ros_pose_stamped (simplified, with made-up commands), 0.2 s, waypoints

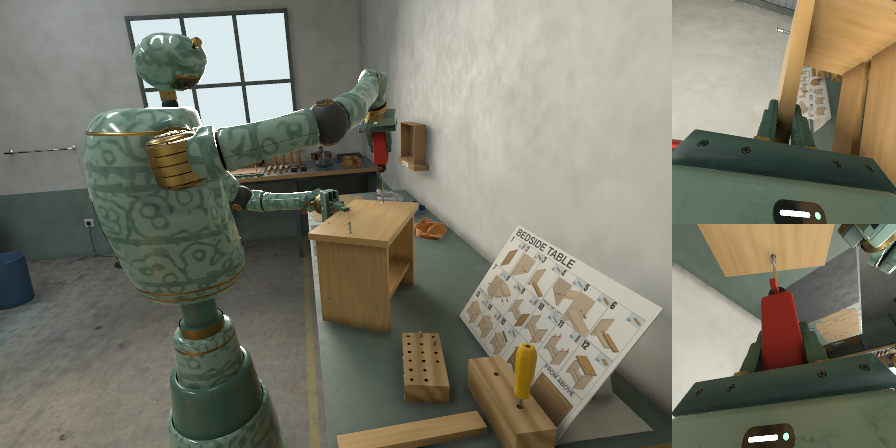R 611 15 1279, 31 39 -87, -80 60 -2, 42. L 472 -3 1091, 18 -98 0, 0 0 -100, 18. Base. Camera 73 -1051 1443, 31 89 -32, 93 -35 -7
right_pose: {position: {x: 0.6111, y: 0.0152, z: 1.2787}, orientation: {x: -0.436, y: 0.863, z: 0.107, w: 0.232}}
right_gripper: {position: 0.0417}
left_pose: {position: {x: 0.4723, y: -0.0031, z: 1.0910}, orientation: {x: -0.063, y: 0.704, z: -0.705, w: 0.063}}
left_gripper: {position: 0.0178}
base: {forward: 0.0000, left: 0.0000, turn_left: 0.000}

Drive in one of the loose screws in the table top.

right_pose: {position: {x: 0.6126, y: 0.0162, z: 1.2699}, orientation: {x: -0.427, y: 0.868, z: 0.110, w: 0.228}}
right_gripper: {position: 0.0313}
left_pose: {position: {x: 0.4718, y: -0.0030, z: 1.0906}, orientation: {x: -0.063, y: 0.704, z: -0.704, w: 0.063}}
left_gripper: {position: 0.0000}
